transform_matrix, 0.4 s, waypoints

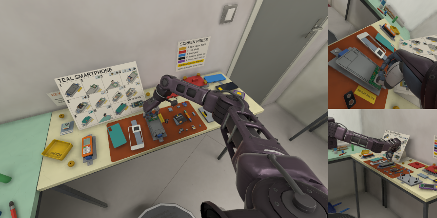R 541 -115 41, 0 -1 -100, 1 100 -1, 0, tips 15 29 91, 16 47 92, 5 37 57, -8 35 50, -18 34 45. Base. Head -20 49. Camera 125 -29 581, 62 -23 -75, -34 -94 0
matrix: -1.000 0.008 -0.003 0.541 0.008 1.000 -0.008 -0.115 0.003 -0.008 -1.000 0.041; gripper: 0.000; thumb: 0.015 0.029 0.091; index: 0.016 0.047 0.092; middle: 0.005 0.037 0.057; ring: -0.008 0.035 0.050; little: -0.018 0.034 0.045
base: 0.000 0.000 0.000
head: -0.352 0.849

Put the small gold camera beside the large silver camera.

matrix: -1.000 0.002 0.001 0.546 0.002 1.000 -0.006 -0.102 -0.001 -0.006 -1.000 0.033; thumb: 0.015 0.031 0.090; index: 0.016 0.044 0.090
